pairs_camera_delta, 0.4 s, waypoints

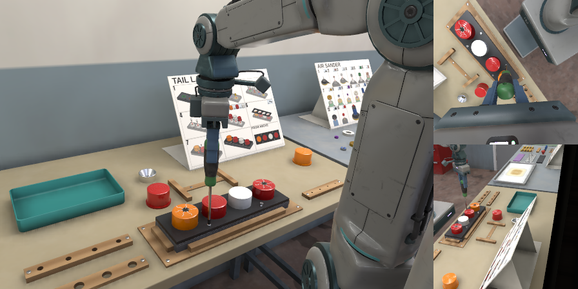R -10 15 665, -6 91 41, 4 41 -91, 31. Base. Camera 1351, 6 -92 -40

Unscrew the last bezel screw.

position x=+1 y=+4 z=-1 rotation rx=+3.1 ry=-49.2 rz=-21.6 grip=-31 | base forward=+0 left=+0 turn_left=+0.0
